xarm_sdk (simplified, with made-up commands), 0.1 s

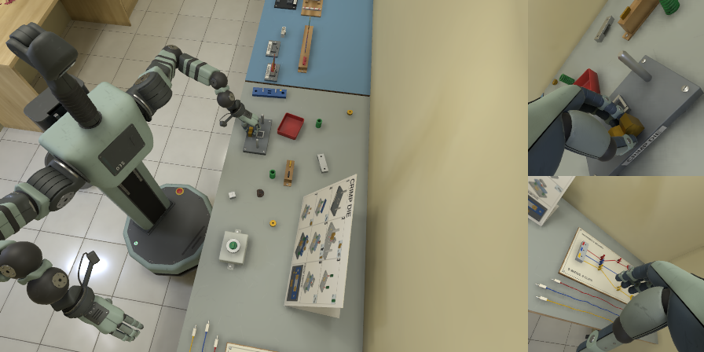R 479 -343 386, 0 0 -100, 100 0 0, 81, tips 13 -10 103, 18 89 104, 3 90 105, -11 90 102. L 285 449 34, 0 -3 -100, -91 -40 1, 14, tips 13 -25 105, 20 -52 105, 5 -52 105, -8 -36 47. Base. Camera 800 -204 1241, -26 37 -89, 83 55 -1
right.set_servo_cartesian([478.8, -342.5, 386.3, -179.9, 0.0, 90.0])
right.set_gripper_position(850)
right.move_thumb(12.5, -10.3, 103.3)
right.move_index(17.8, 89.0, 104.3)
right.move_middle(3.3, 89.6, 105.3)
right.move_ring(-10.5, 89.9, 102.2)
left.set_servo_cartesian([284.9, 449.5, 34.0, 179.5, -1.5, -66.2])
left.set_gripper_position(149)
left.move_thumb(13.0, -24.8, 104.5)
left.move_index(19.8, -51.5, 105.4)
left.move_middle(5.5, -51.6, 105.0)
left.move_ring(-8.4, -36.0, 46.9)
base.move(0.0, 0.0, 0.0)

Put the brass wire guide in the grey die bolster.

right.set_servo_cartesian([478.7, -342.5, 386.5, -179.9, 0.0, 90.0])
left.set_servo_cartesian([284.5, 449.1, 35.4, 179.4, -1.5, -66.2])
left.set_gripper_position(166)
left.move_thumb(13.0, -23.8, 104.5)
left.move_index(19.9, -52.0, 105.3)
left.move_middle(5.5, -52.2, 104.9)
base.move(0.1, 0.3, 0.0)
